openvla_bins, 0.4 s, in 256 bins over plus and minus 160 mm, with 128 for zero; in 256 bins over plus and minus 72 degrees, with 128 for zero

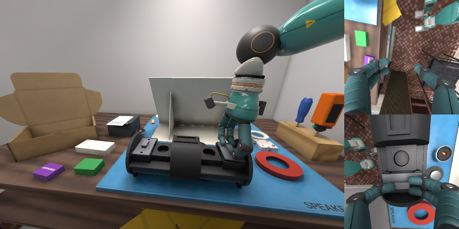R 145 92 297, -9 96 28, 12 -27 96, 23, tips 0 -20 129, 12 20 130, -12 20 130. L -297 57 138, 0 95 32, 1 32 -95, 53, tips 0 36 146, 12 -35 146, -12 -34 147. Base. Head -9 19. Camera 1083, 0 -95 -32

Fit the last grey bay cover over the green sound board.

129 130 130 131 130 121 15 128 129 128 128 128 128 128 127 128 128 128 128 128 128 128 108 128 128 128 128 128 128 128 128 128 128 128 128 128 128
